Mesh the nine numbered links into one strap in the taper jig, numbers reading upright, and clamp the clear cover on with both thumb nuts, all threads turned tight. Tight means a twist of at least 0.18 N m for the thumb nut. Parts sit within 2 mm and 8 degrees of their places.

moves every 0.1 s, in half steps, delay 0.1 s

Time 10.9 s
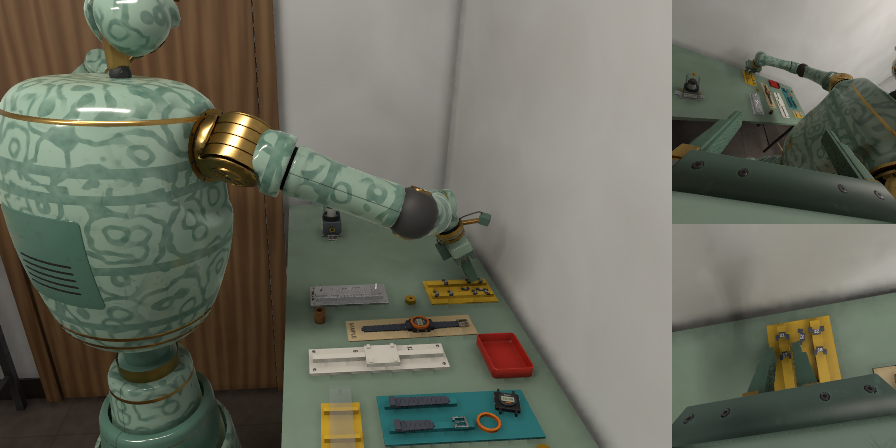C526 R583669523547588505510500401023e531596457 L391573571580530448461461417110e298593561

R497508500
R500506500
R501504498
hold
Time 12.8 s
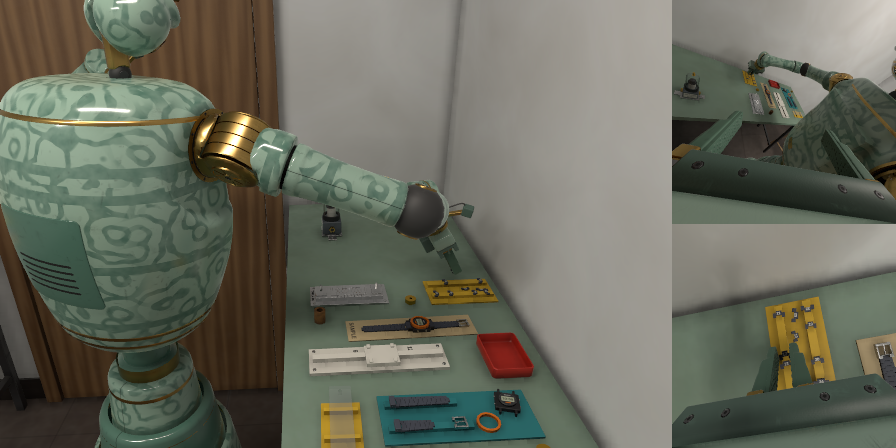C526 R570663521547588505509500400016e533593452 L391573571580530448461461417110e298593561

R383500482499502502500
R385500483
R385500483499502502500
R385502483
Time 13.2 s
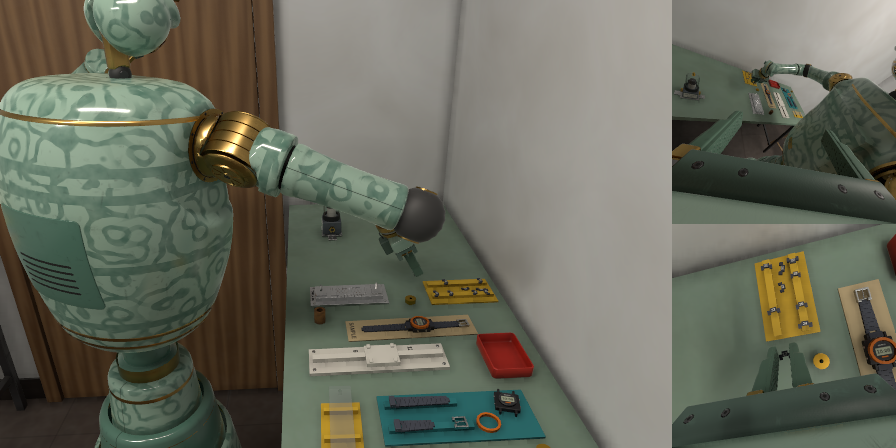C526 R546663518547588504508501400016e532593448 L391573571580530448461461417110e298593561

R383502482499502502500
R385500483
R385500483499502502500
R391500485500502500500e482540537
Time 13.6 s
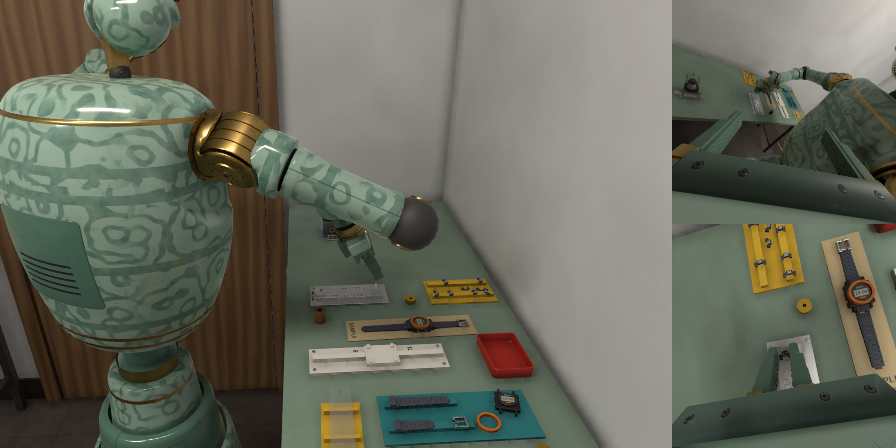C526 R522663515547588504507500400016e530598450 L391573571580530448461461417110e298593561

R402502487
R421506489500502500500
R440510492
R465514495
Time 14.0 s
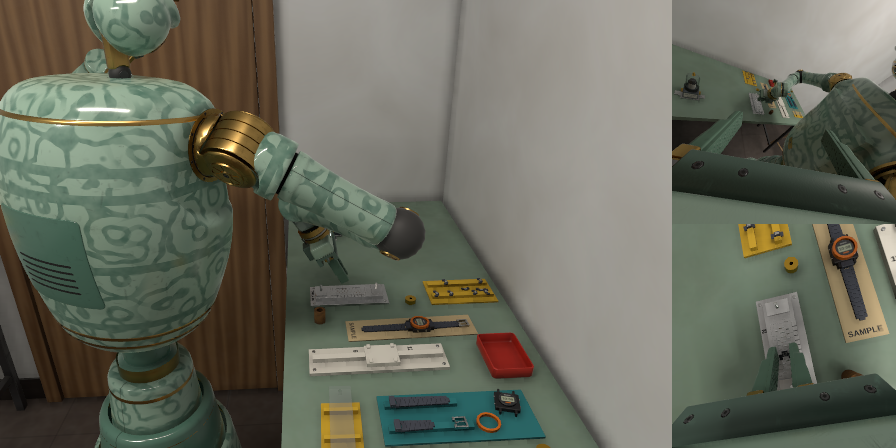C526 R503664512547588503506501400016e527606457 L391573571580530448461461417110e298593561

R487516497
R497514497
hold
R500502500
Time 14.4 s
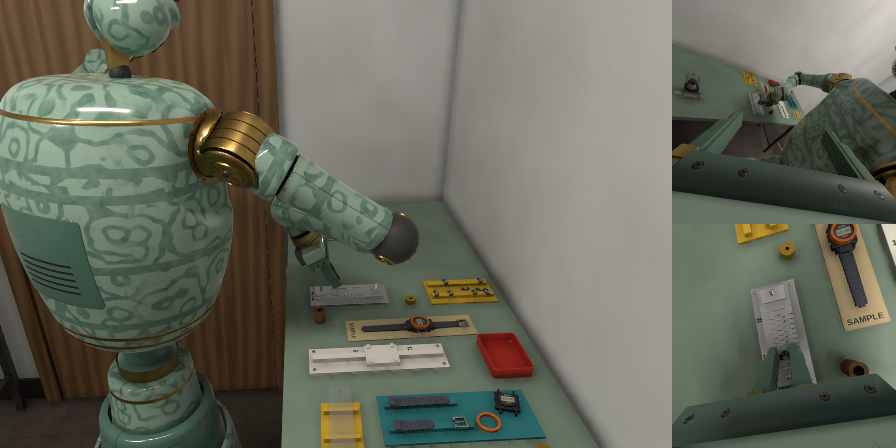C526 R500667512547588503506500400016e524609459 L391573571580530448461461417110e298593561

hold
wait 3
R502502501
R503506503498502499500
R503508503
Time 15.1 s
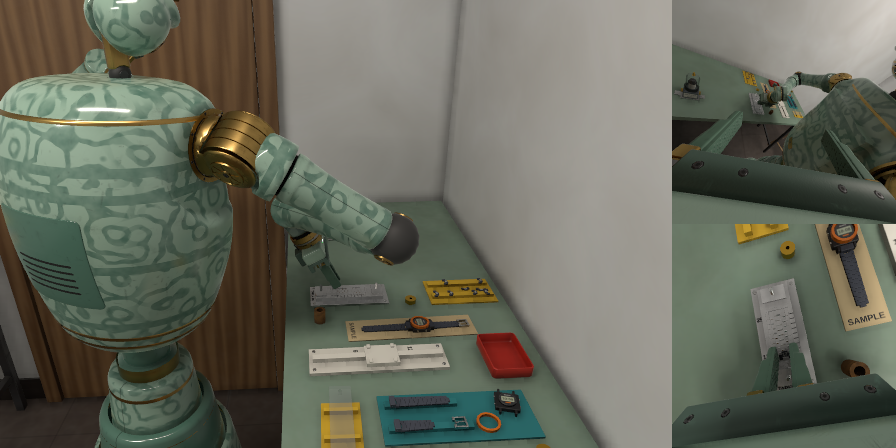C526 R500667512547588503506500400016e524610459 L391573571580530448461461417110e298593561

R500508503
R499508502
R500506500
R500506500
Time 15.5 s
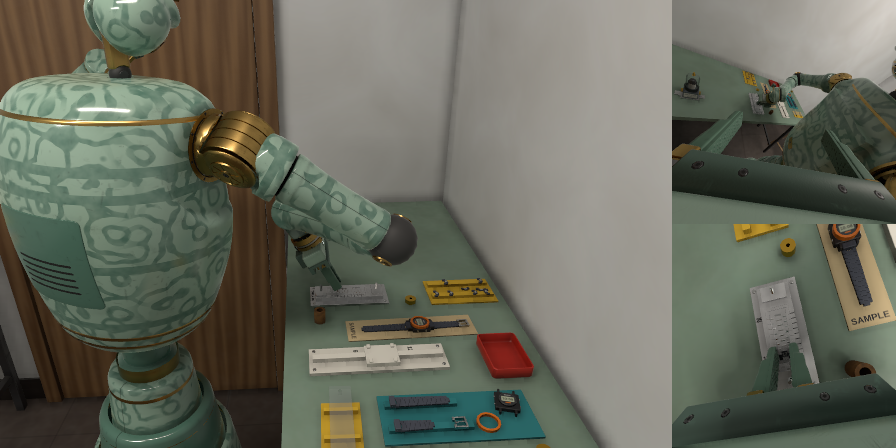C526 R501669513547588502505500400016e524610460 L391573571580530448461461417110e298593561

R500506500499500502500
R500504500
R500502500
hold
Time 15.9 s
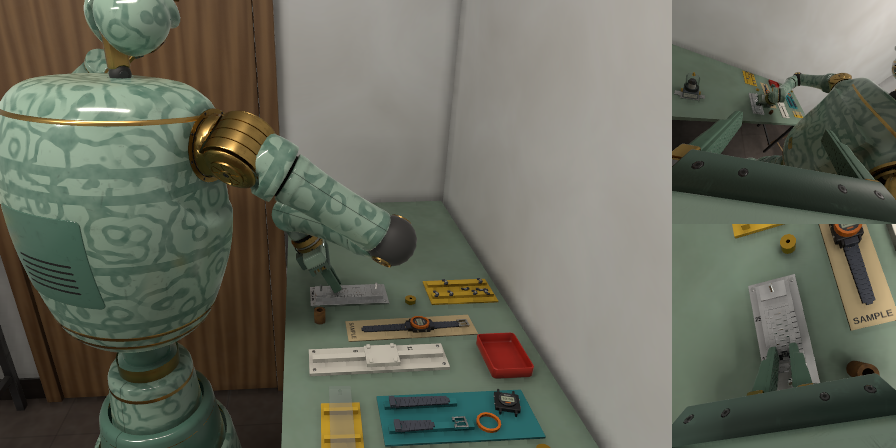C526 R501670513547588501505499400016e523611460 L391573571580530448461461417110e298593561

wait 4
R501500498
R501502498
hold
hold
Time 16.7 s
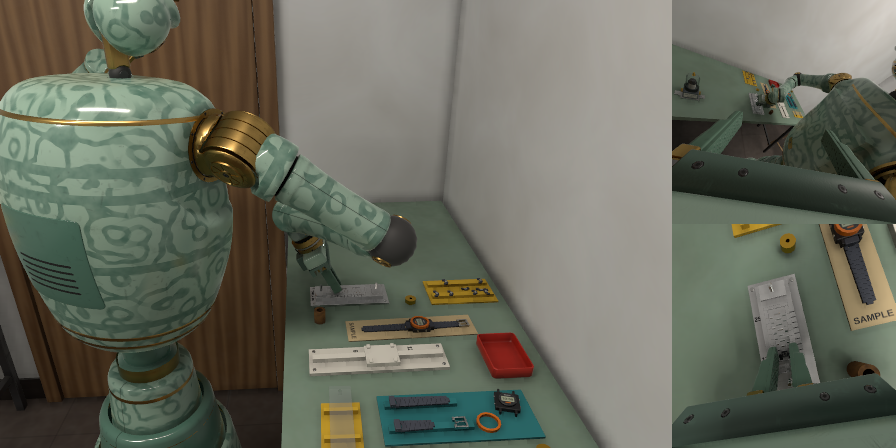C526 R501671513547588502505499400016e523611459 L391573571580530448461461417110e298593561

hold
hold
hold
R500500500
R500502500
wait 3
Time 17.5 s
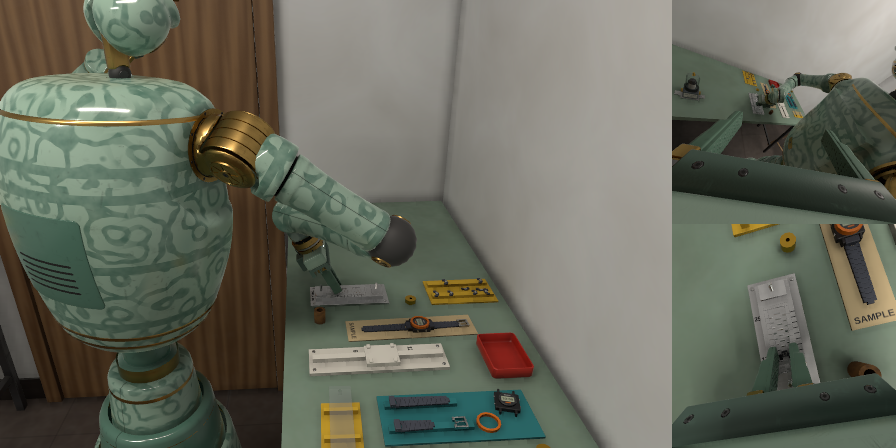C526 R501671513547588502505499400016e523611459 L391573571580530448461461417110e298593561

hold
hold
R500502500500500500510
R500502500500500500504
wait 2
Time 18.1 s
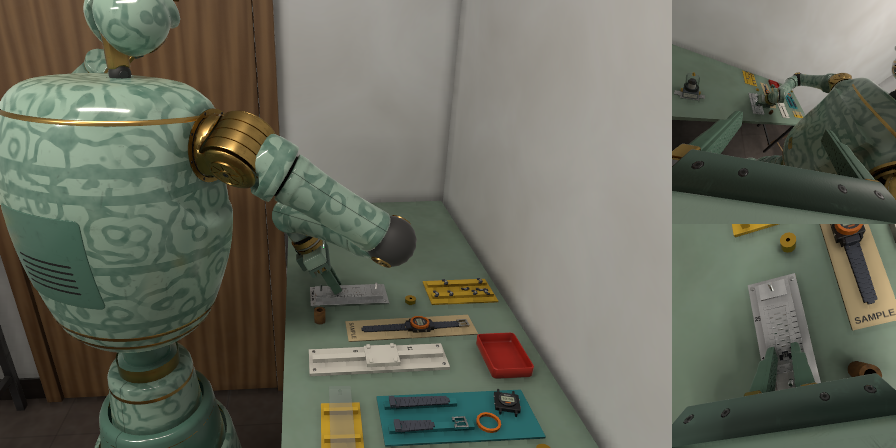C526 R501671513547588502505499400020e523611459 L391573571580530448461461417110e298593561

R501494498
R501482498
R516468500501500498504
R538460498
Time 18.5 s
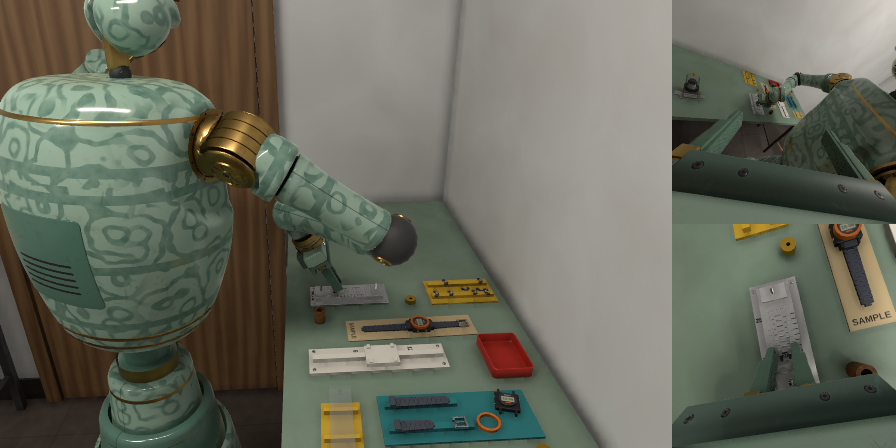C526 R501668513547588502505499400020e524610459 L391573571580530448461461417110e298593561

R568466496498502499500
R593482497498504499500
R611494498500504497500
R616498497
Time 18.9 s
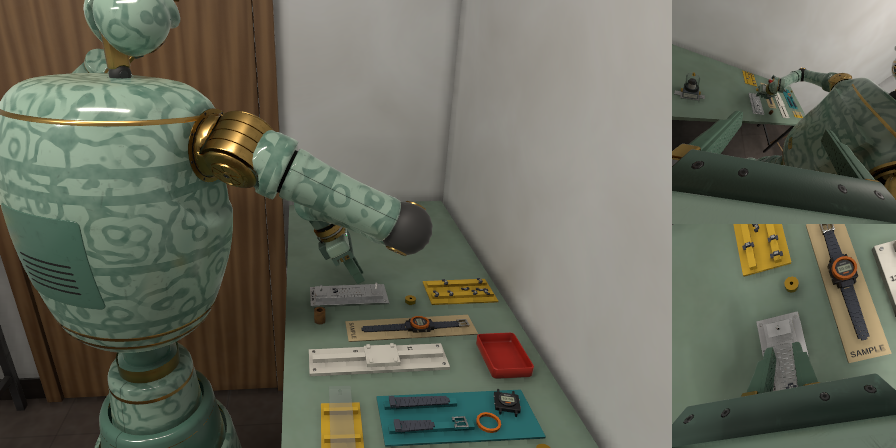C526 R517663512548588500503499400024e529602454 L391573571580530448461461417110e298593561

R613500497503502497500
R613500497501502496500
R613500497501502496500
R613498497501502496500
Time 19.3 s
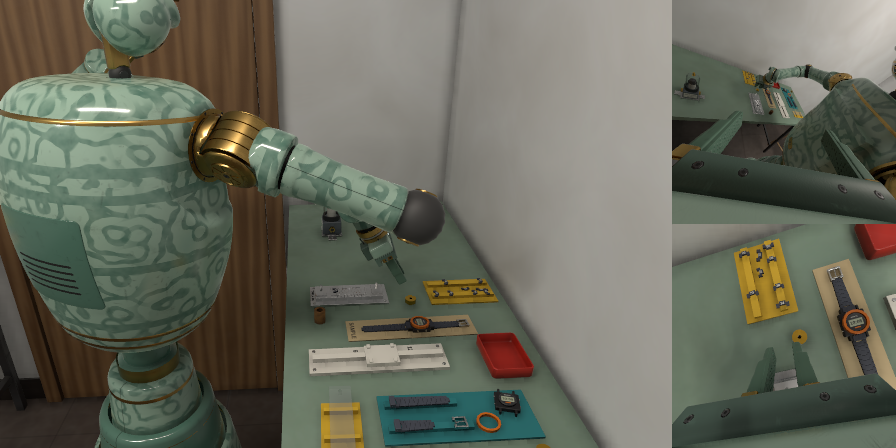C526 R541663512550587500501499400024e532593446 L391573571580530448461461417110e298593561

R615498496500504497500
R615498496
R611500498503502497500
R605500498501502496500
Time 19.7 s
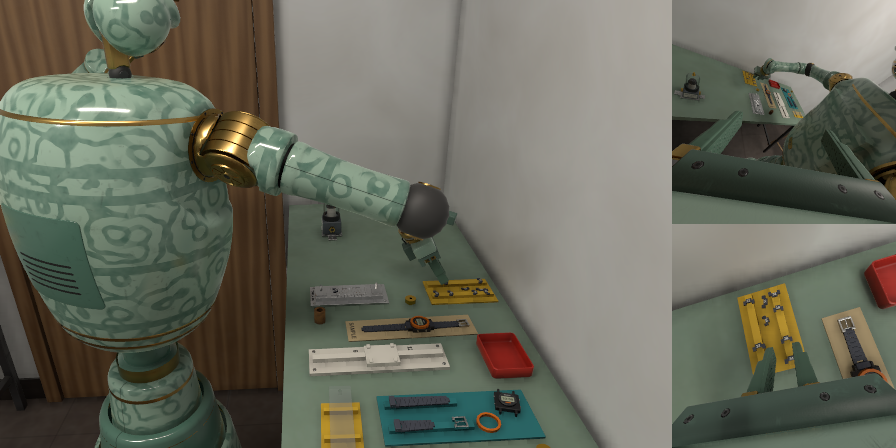C526 R566663510551586499499499400024e533589444 L391573571580530448461461417110e298593561

R587508499
R564522498501502498500
R538528501
R516524500
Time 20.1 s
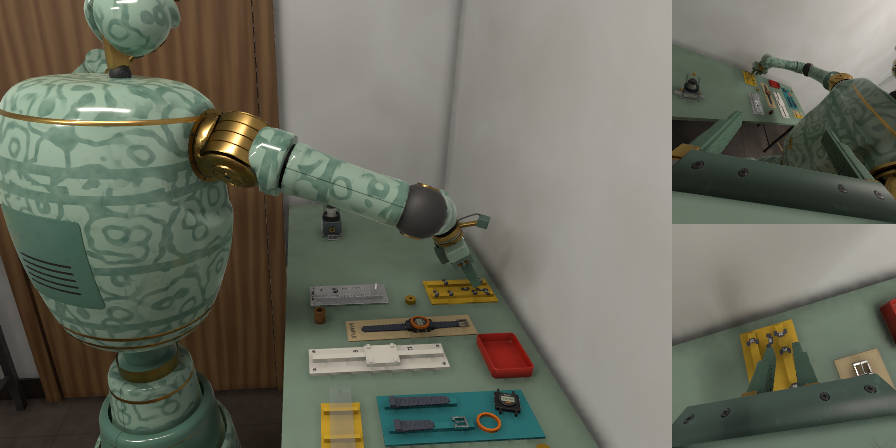C526 R583666510552585498497499400024e533591447 L391573571580530448461461417110e298593561

R502518501
R497510500
hold
R497502500
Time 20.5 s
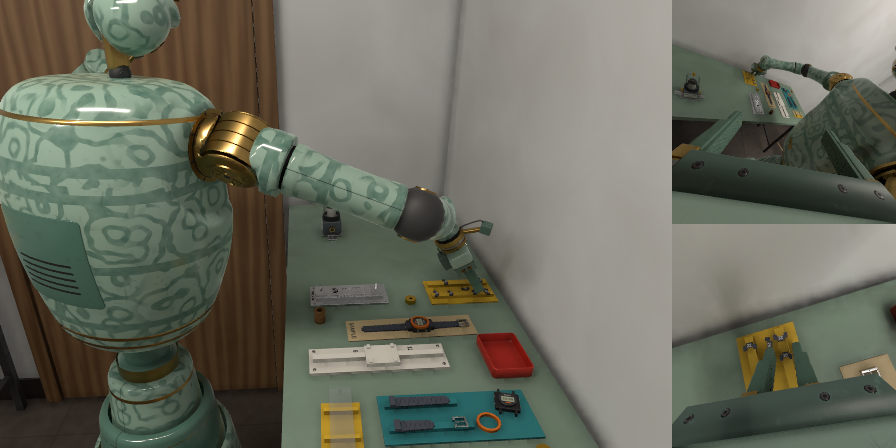C526 R584669510553585498497500400024e532593449 L391573571580530448461461417110e298593561

hold
hold
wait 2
R500504500500502497500
R500510500500504497500
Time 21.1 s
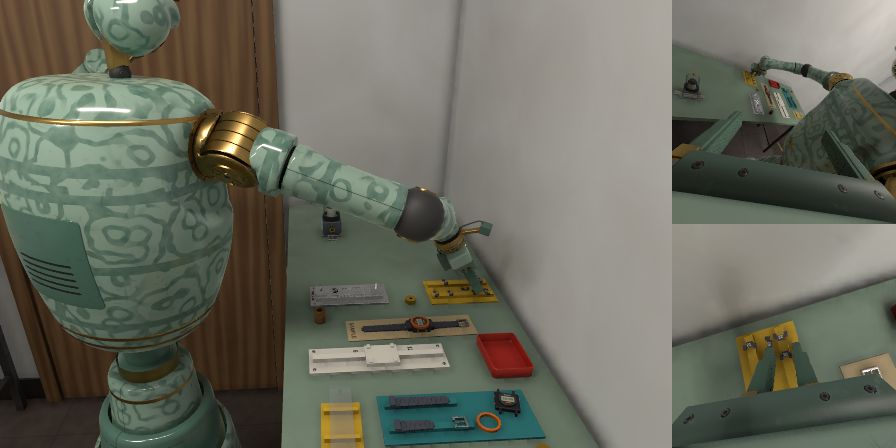C526 R584669510553585498497500400024e532593449 L391573571580530448461461417110e298593561

R500512500
R500508497
R500506497
hold
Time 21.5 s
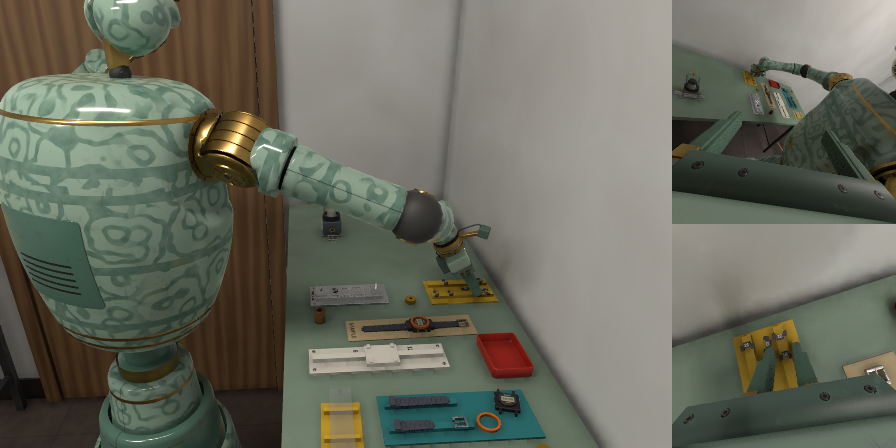C526 R584671510554584497496500400024e532594450 L391573571580530448461461417110e298593561

hold
R500500500
R500500500500500500490
hold
hold
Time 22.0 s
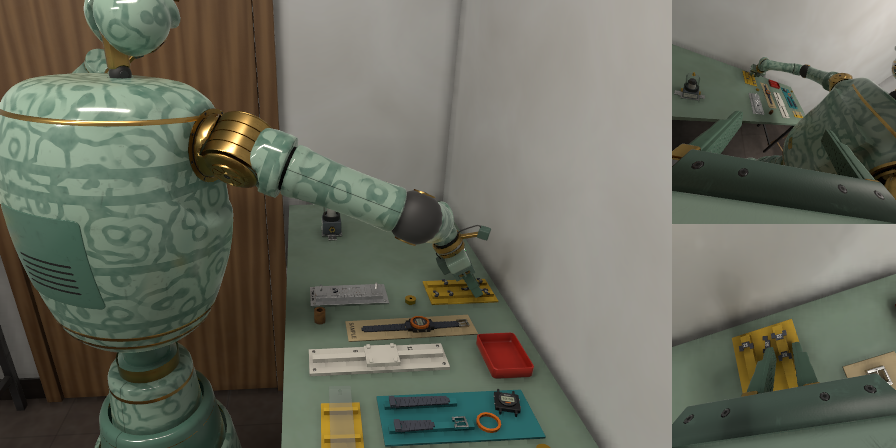C526 R584672510554584497496500400020e532595450 L391573571580530448461461417110e298593561

hold
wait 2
R498492499
R498480499
R486468499
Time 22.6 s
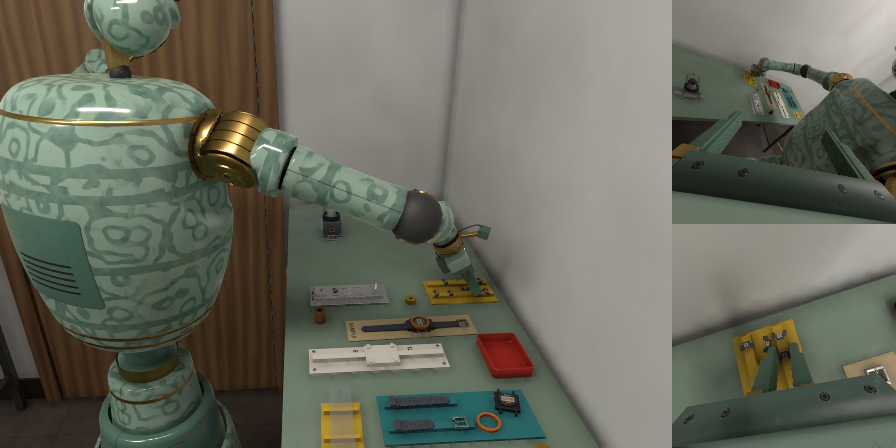C526 R584671510554584497496500400017e532594450 L391573571580530448461461417110e298593561

R463458501
R435462501500498500500
R409478500
R393492500499496502500
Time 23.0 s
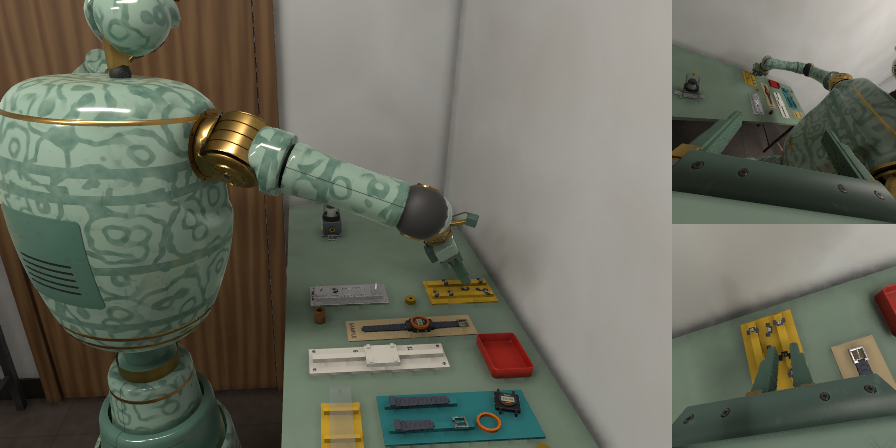C526 R574663510554584498497500400017e533590446 L391573571580530448461461417110e298593561

R388498501
R385500501499496502500
R382502502e497514510
R385500501500498500500
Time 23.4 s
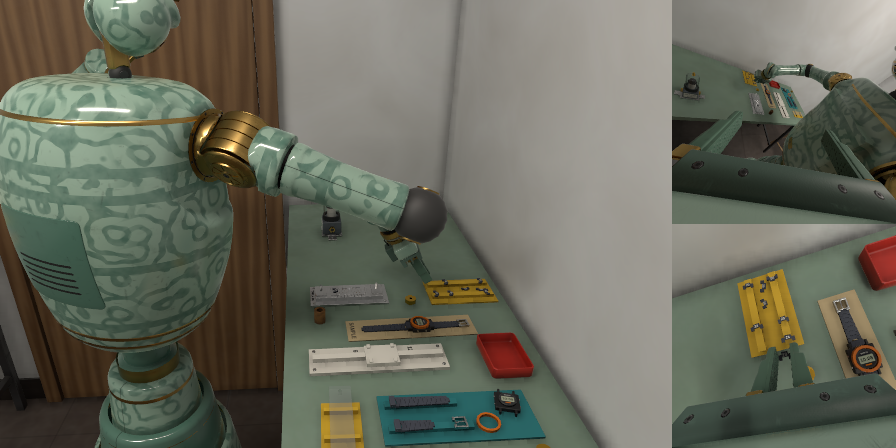C526 R550663511554584500500500400017e532591444 L391573571580530448461461417110e298593561

R387500503500496500500
R385502501
R384500503499496502500
R389500502
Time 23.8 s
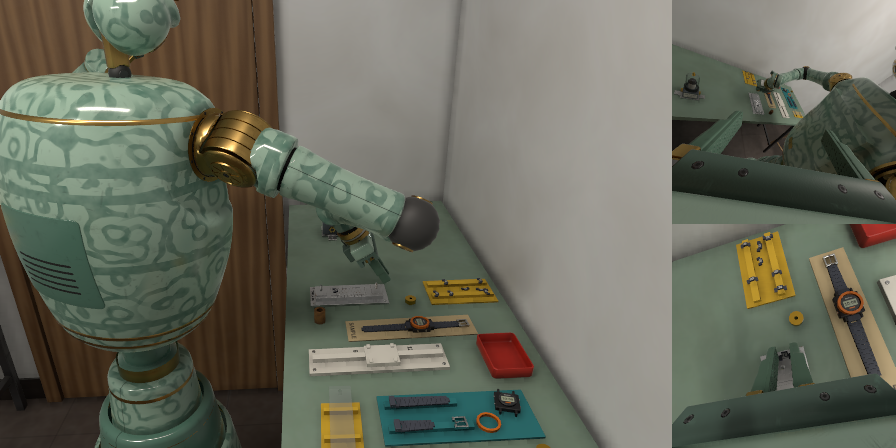C526 R526663512554584501502500400017e530597449 L391573571580530448461461417110e298593561

R398500501500496500500
R415506503
R435518501
R459524500
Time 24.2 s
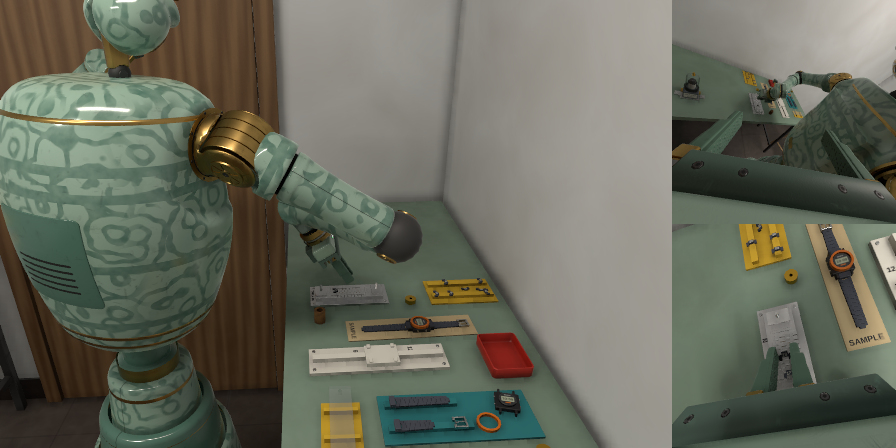C526 R506664513554584502504500400017e525608457 L391573571580530448461461417110e298593561

R482524500
R496516499
R501510498
R500504500
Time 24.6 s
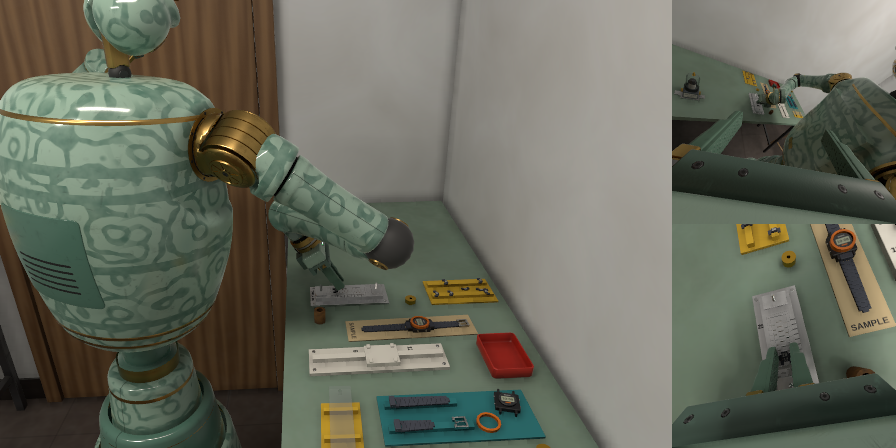C526 R502668513554584502504500400017e522612459 L391573571580530448461461417110e298593561

hold
hold
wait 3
R502502501500498500500
R502506501
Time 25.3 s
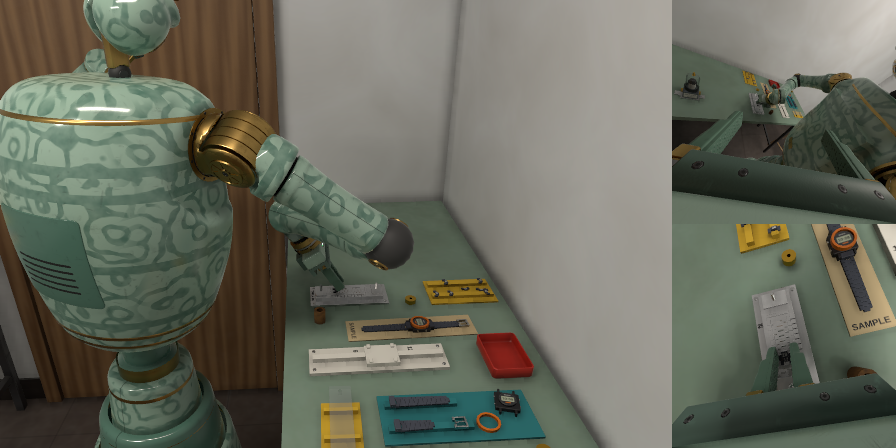C526 R502669513553584502504500400017e522612459 L391573571580530448461461417110e298593561

R501508498
R500508500
R500506500
hold
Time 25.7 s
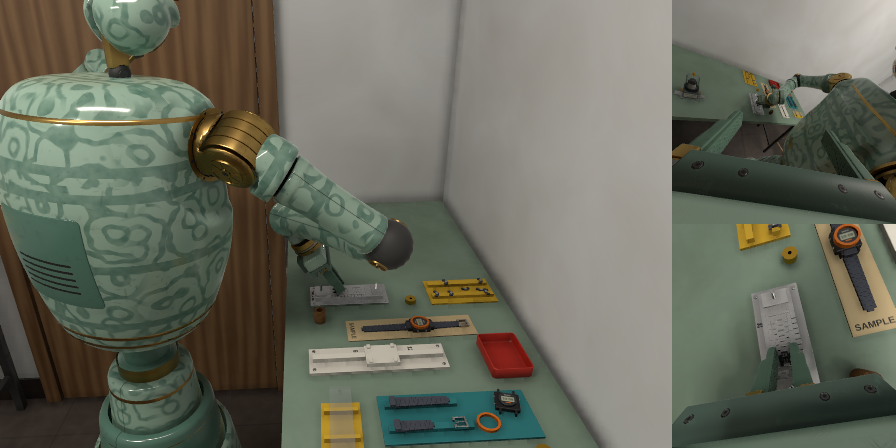C526 R503670513554584503505500400017e522613459 L391573571580530448461461417110e298593561

hold
hold
hold
hold
hold
R500502500
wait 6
R498502499500500503510
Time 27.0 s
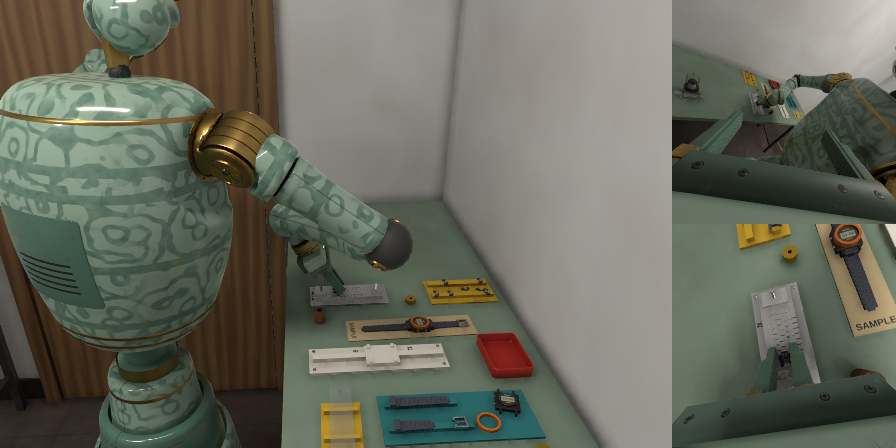C526 R503671513554584503505500400017e522613459 L391573571580530448461461417110e298593561

R498502499500500503505
hold
hold
R503496500
R503486500
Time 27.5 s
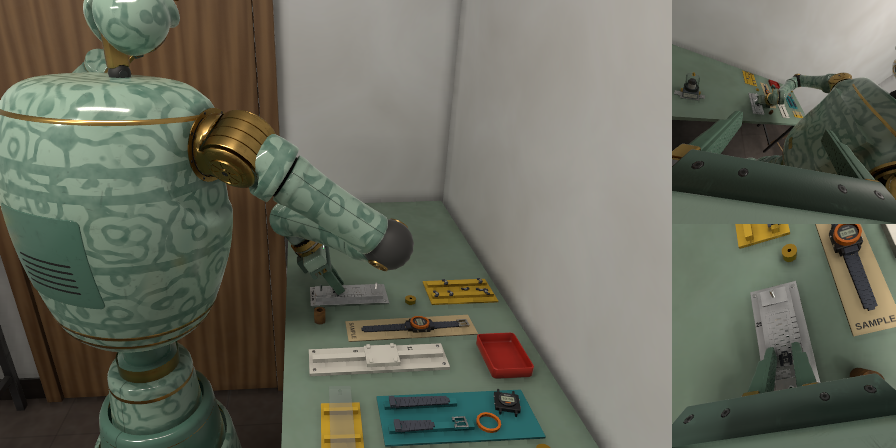C526 R503671513553585503505500400023e522613459 L391573571580530448461461417110e298593561

R510472500500504500500
R523462501499514504500
R543466501501524508500
R561482504500534513500
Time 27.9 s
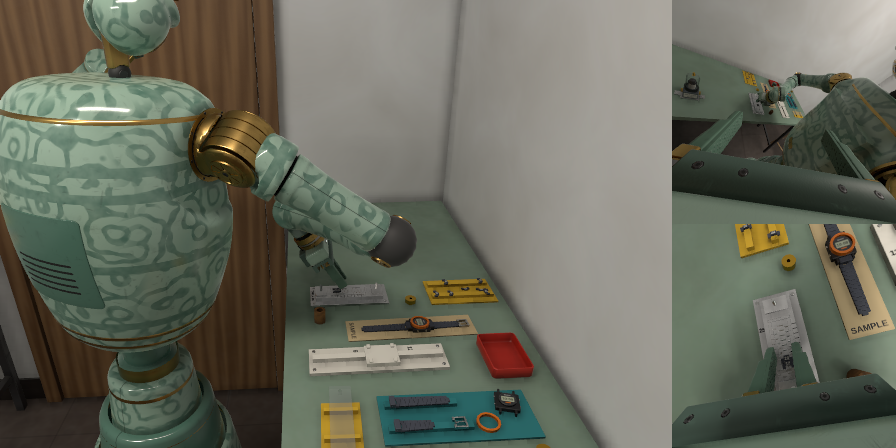C526 R505666513552586500501500400022e524610459 L391573571580530448461461417110e298593561

R573494503501538514500
R576498503503540515500
R576498503506542515500
R574498504506542515500
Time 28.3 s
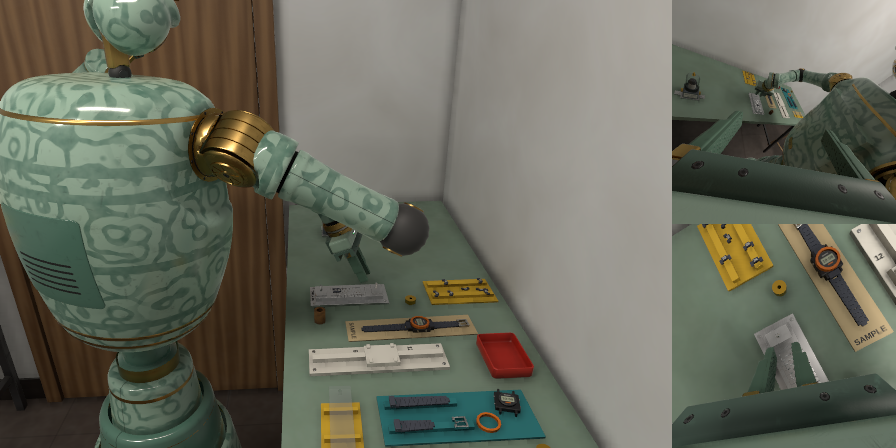C526 R519663513541590489475500403022e528603456 L391573571580530448461461417110e298593561

R574500504506540515500
R574500504507540514500
R576498503510542513500
R576498503511542512500
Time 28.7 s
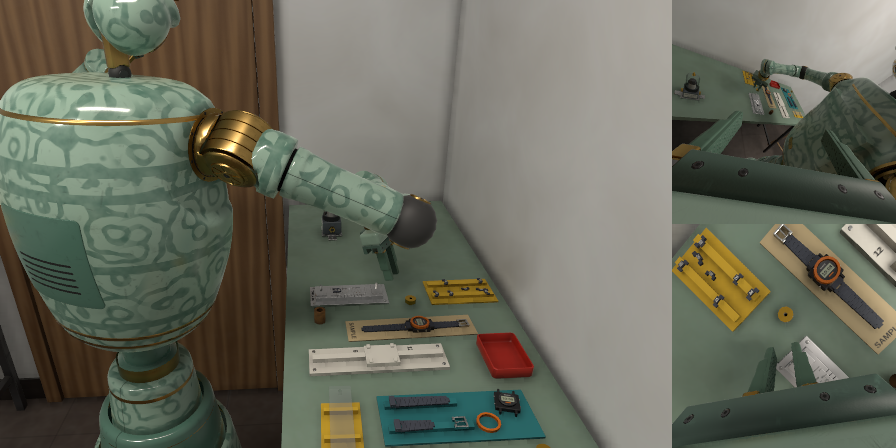C526 R535664514527595482446499416022e530598453 L391573571580530448461461417110e298593561

R576498503512542510500
R574498504511540509500
R574500504511540509500
R574500504514540509500
